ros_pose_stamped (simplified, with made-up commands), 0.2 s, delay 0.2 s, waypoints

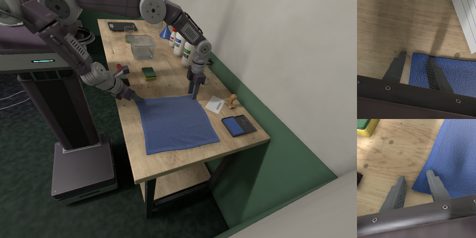R 152 395 18, -27 61 -75, 89 46 6, 40. L 182 688 14, 5 2 -100, 100 -6 5, 40. Camera 781 271 574, -58 36 -73, 37 92 15
right_pose: {position: {x: 0.1524, y: 0.3945, z: 0.0182}, orientation: {x: -0.477, y: -0.804, z: -0.207, w: 0.290}}
right_gripper: {position: 0.0404}
left_pose: {position: {x: 0.1824, y: 0.6880, z: 0.0138}, orientation: {x: 0.729, y: 0.684, z: 0.026, w: 0.012}}
left_gripper: {position: 0.0401}

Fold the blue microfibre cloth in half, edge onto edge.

right_pose: {position: {x: 0.1526, y: 0.3957, z: 0.0151}, orientation: {x: -0.481, y: -0.804, z: -0.205, w: 0.284}}
right_gripper: {position: 0.0285}
left_pose: {position: {x: 0.1828, y: 0.6886, z: 0.0103}, orientation: {x: 0.732, y: 0.680, z: 0.024, w: 0.012}}
left_gripper: {position: 0.0281}
